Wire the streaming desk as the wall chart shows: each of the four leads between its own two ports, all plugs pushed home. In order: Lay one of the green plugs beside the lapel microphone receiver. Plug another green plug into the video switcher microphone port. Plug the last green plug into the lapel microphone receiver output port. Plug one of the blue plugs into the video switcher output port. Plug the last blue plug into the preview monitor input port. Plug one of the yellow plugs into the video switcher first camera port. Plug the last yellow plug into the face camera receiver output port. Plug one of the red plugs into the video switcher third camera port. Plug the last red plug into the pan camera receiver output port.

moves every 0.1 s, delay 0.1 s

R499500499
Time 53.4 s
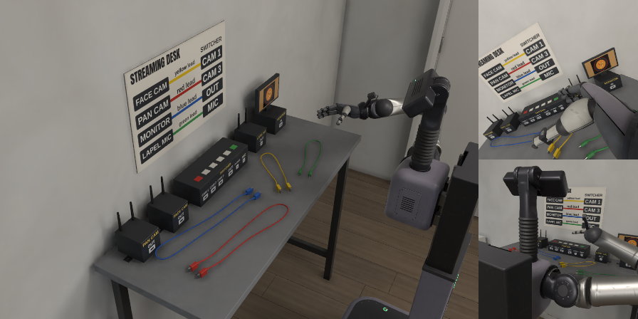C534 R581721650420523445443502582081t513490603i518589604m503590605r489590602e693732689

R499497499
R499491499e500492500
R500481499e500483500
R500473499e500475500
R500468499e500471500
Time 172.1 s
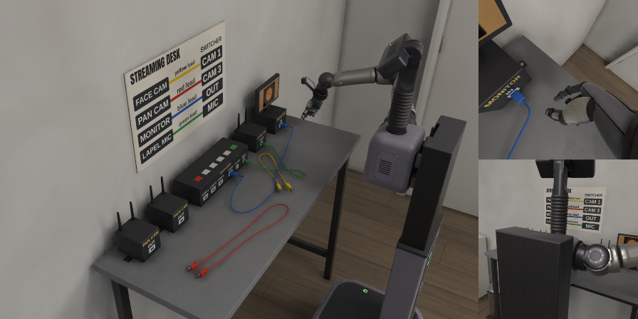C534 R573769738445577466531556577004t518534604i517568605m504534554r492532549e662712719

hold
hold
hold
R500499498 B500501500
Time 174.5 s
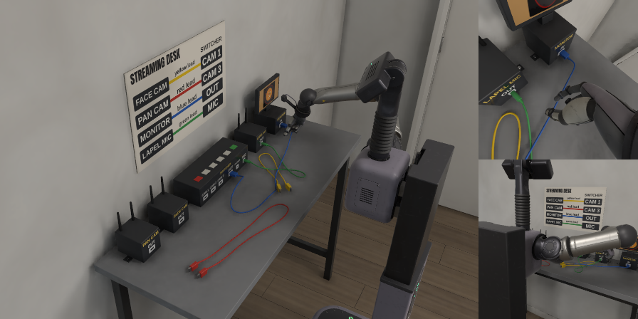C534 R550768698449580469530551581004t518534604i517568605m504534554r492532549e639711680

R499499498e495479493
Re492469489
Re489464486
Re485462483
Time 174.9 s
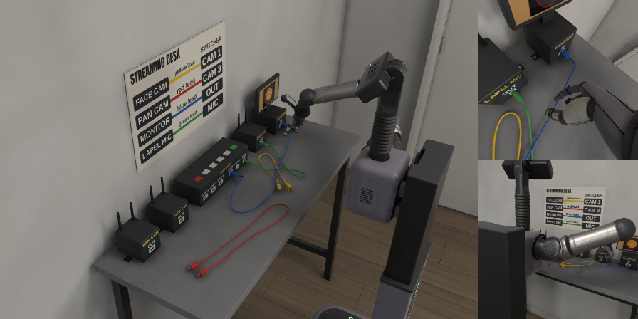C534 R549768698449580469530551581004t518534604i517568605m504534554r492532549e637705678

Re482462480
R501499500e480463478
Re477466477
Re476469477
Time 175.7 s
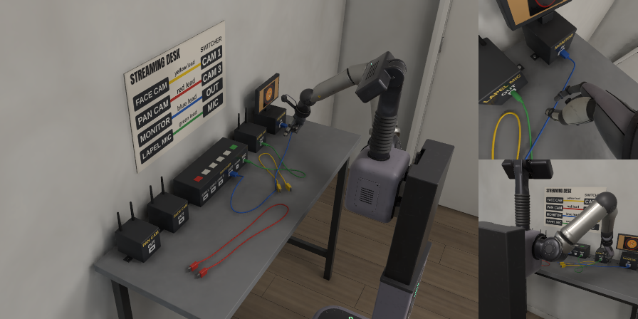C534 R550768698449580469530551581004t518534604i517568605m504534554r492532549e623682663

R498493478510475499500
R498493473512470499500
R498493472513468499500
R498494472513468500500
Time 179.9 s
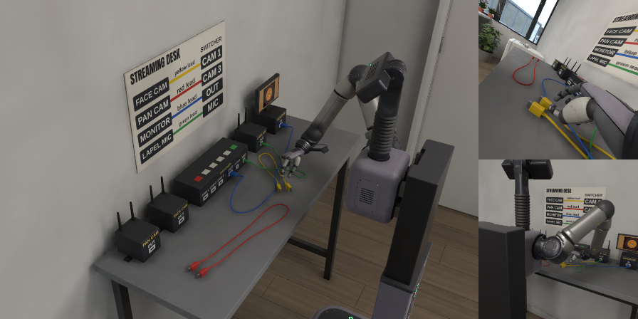C534 R547781640482585450417460462000t519542601i517568605m504534554r492532549e610689667

R500519499
R499515498
R498510497
R498506498
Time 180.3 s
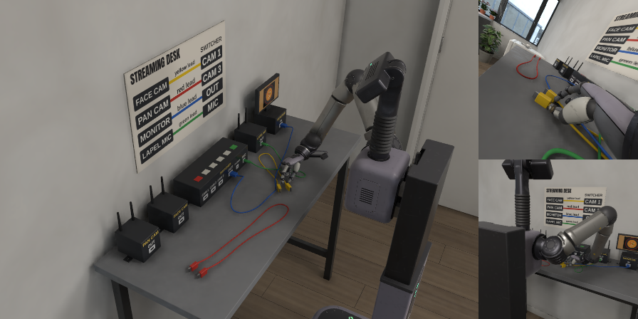C534 R547787640481584449417459461000t519542601i517568605m504534554r492532549e608696672

hold
hold
hold
Ri500494500
Ri501495501
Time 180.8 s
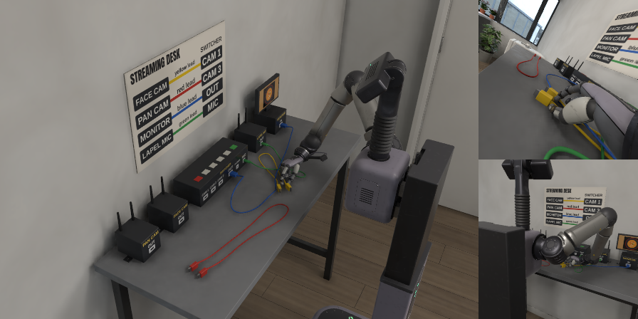C534 R547788640481584450417459462000t519542601i517568605m504534554r492532549e607697672

Ri501495501
Ri500495500
Ri500493500
Ri500493499
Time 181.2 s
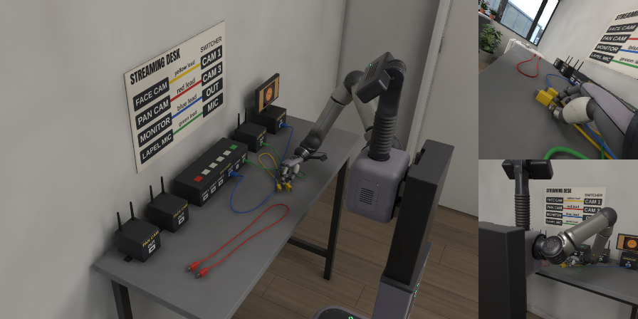C534 R547788640481584450417459462000t519542601i518560606m504534554r492532549e607697672

Ri500493499
Ri499493499
hold
Rt501503499
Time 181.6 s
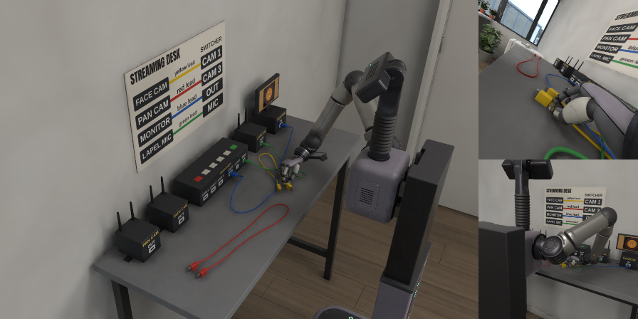C534 R547788640481584450417459462000t518541601i518556606m504534554r492532549e607697672

Rt501504499
Rt500506498
Rt501506498
R499497498
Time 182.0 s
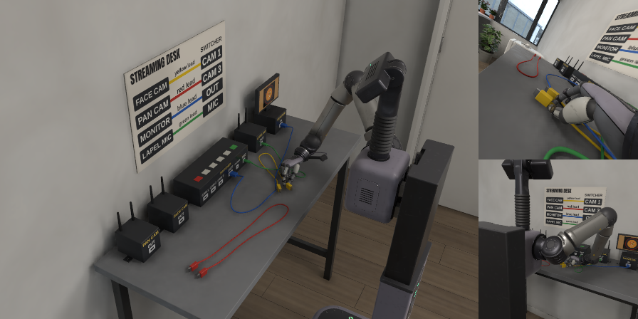C534 R547788640481584450417459462000t518542602i517556606m504534554r492532549e607697672

R499487498501501499500
R497475497501503498500
R493473493502509495500
R487478489503515491500
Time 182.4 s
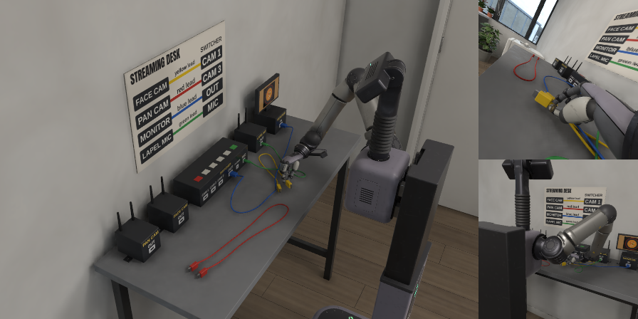C534 R546783640481585451416460463000t518542602i517556606m504534554r492532549e609694671

R483485486503521488500e506480485
R480488486504523486500e504483487
R480490485504524485500e499484485
R481490485504524484500e487476472
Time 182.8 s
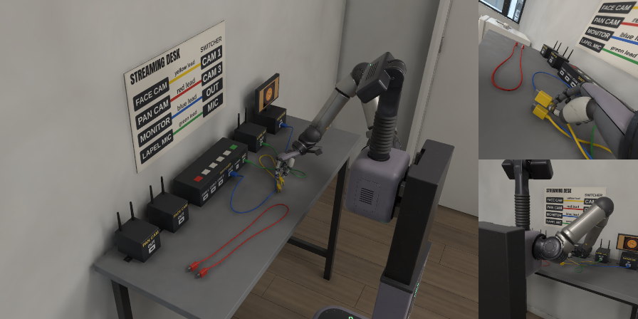C534 R540778636483589459405474484000t518542602i517556606m504534554r492532549e611686665

R482491484503524484500e473469452
R481492484502525485500e466467438
R479493484500525486500
R479494485499525486500
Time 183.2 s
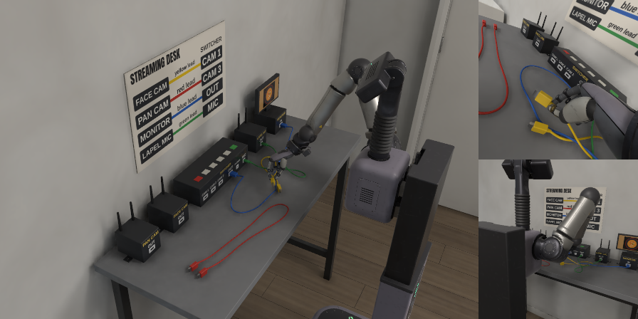C534 R533775631490593466401494513000t518542602i517556606m504534554r492532549e604677652

R480495486496525486500
R480496487495525485500
R480497486494525486500
R479498486494525486500e484503480
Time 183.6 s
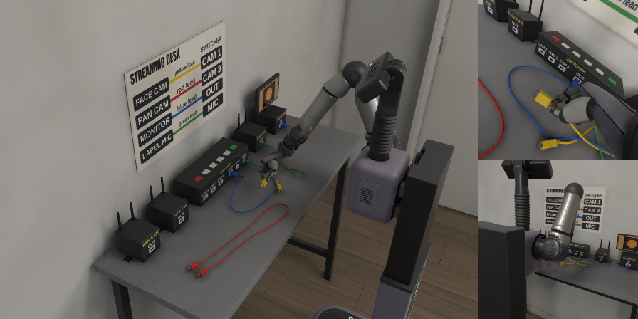C534 R526774626496593464410512542000t518542602i517556606m504534554r492532549e596672635

R480499486493525487500e484506490
R480499487492525487500e485509501
R480498488491524489500e484511507
R480499488490524489500e484514512
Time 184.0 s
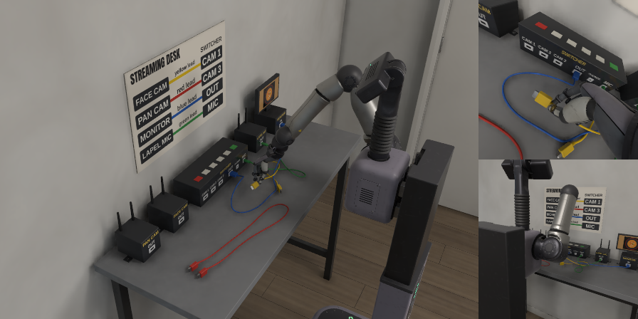C534 R519773621499590456430531564000t518542602i517556606m504534554r492532549e590674630

R480500488489524491500e484516516
R481501487488525492500e484518518
R481501487487525493500e485519518
R482501487486525494500e486518515
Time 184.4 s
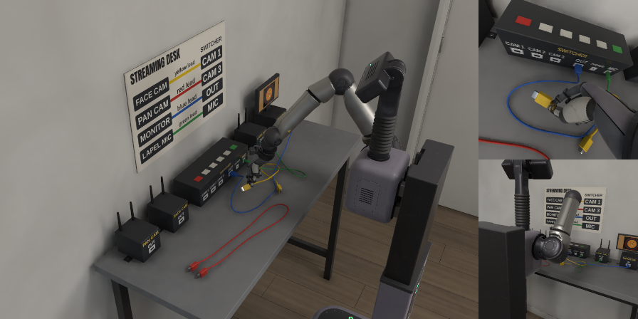C534 R511773616492582444459549577000t518542602i517557606m504534554r492532549e583681637

R482502487485524495500e486519514
R482502487485524495500e487518511
R482503487485524496500e488518510
R483504487485525498500e489517508
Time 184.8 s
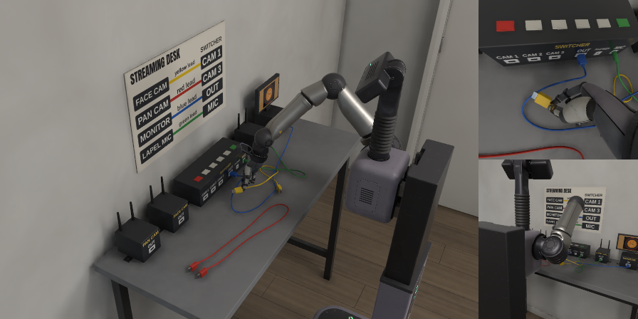C534 R505774612481573435482563576000t518542602i517557606m504534554r492532549e580685640

R483506486485525500500e490516508
R483507486485524502500e490513504
R483508486485524503500e490511500
R483508486485524504500e491510497
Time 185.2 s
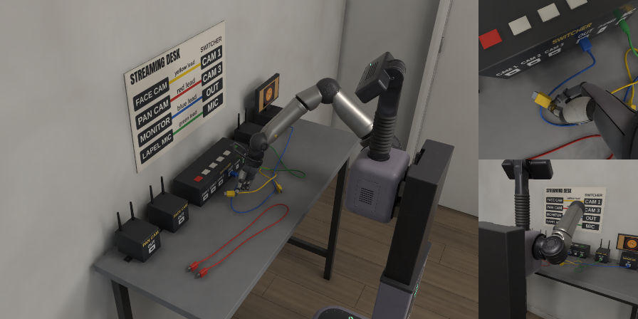C534 R498776608460561431503576565000t518542602i517557606m504534554r492532549e576691643

R484509485485525505500e491508493
R484509485485525505500e490506489
R484509485485525505500e489504484
R484508486486523505500
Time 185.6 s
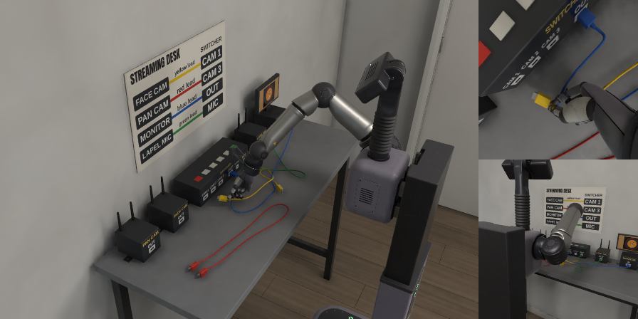C534 R491778603437545437516587547000t518542602i517557606m504534554r492532549e572694641

R489505489490516504500
hold
R499500498
R500500500500501500500
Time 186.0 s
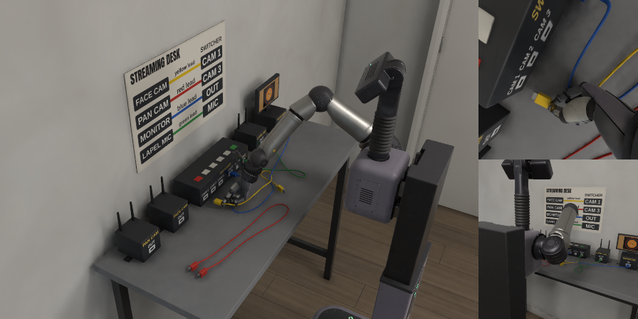C534 R487780600425536445519592533000t518542602i517557606m504534554r492532549e569695635

hold
hold
hold
R493499502501504497500
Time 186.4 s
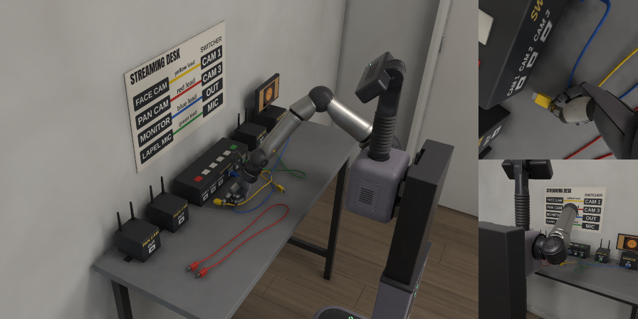C534 R487780600425536445520592533000t518542602i517557606m504534554r492532549e569695635

R487499505502508494500e493508495
R484499506502509493500e492511497
R486499506502506495500
R491500504501503498500
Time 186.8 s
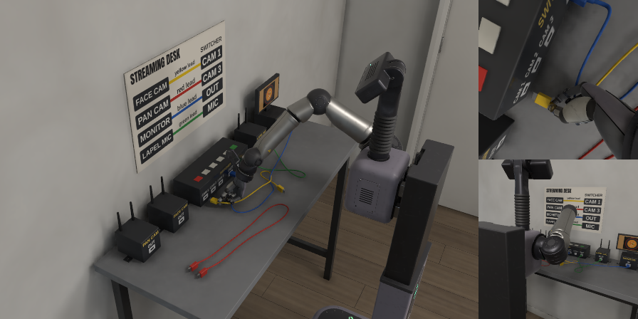C534 R483780602423542452528590533000t518542602i517557606m504534554r492532549e568697634

hold
hold
R500499500
hold
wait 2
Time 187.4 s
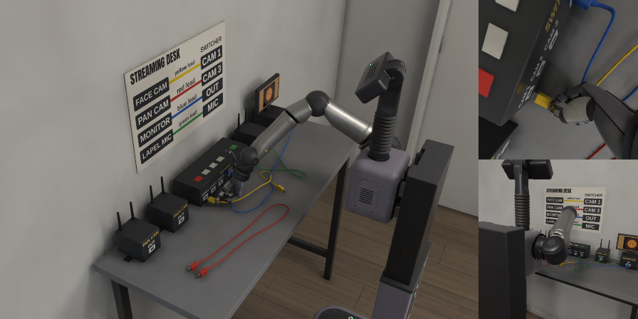C534 R481780603423543453530590533000t518542602i517557606m504534554r492532549e567699634

R499499500501501500500
R497499501501502501500
R495499502e498504501
R495499502e498506505
R495500503500501500500
